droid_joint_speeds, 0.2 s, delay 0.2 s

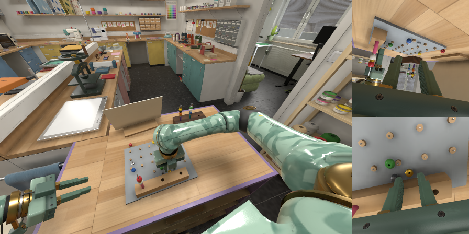R joints 72 36 -88 119 102 -108 -57, 368 -116 52, 0 0 -100, -10 -99 0, 25. L joints 93 71 -118 118 -51 25 99, 407 182 111, 21 -80 -57, 97 26 0, 30. Torso joints 356. Base. Head -25 41. Camera 136 -36 552, 69 -32 -65, -43 -90 0

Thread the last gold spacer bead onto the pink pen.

[-0.18, -0.04, -0.02, -0.13, -0.24, 0.11, -0.13, 0.77, 0.00, 0.00, 0.00, 0.00, 0.00, 0.00, 0.01, 0.72, 0.000, 0.000, 0.000, 0.00, 0.00, 0.00]
